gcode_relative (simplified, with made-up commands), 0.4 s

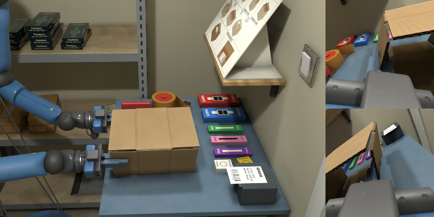R 495 -116 108, 100 0 -1, 0 -93 -37, 7. L 493 127 109, 100 3 0, 3 -93 -38, 7. Base. Camera 569 -975 834, 5 85 -53, 100 -5 1

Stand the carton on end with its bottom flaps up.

T1 G91 G1 X0.3 Y0.0 Z4.3 A0.0 B0.2 C-0.1 S0.0
T2 G91 G1 X0.5 Y0.5 Z3.6 A0.0 B0.0 C0.0 S0.0
